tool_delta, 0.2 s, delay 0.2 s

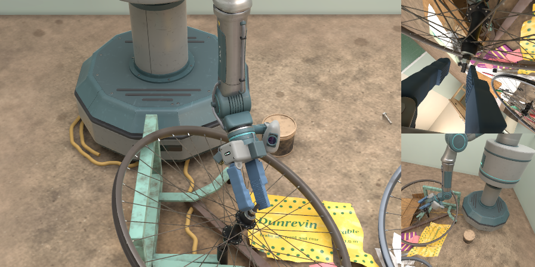R 119 1044 897, 25 57 -78, 74 41 54, 38. Camera 1285, -1 68 74, 100 2 0

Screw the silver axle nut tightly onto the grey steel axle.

R465501443500500500506
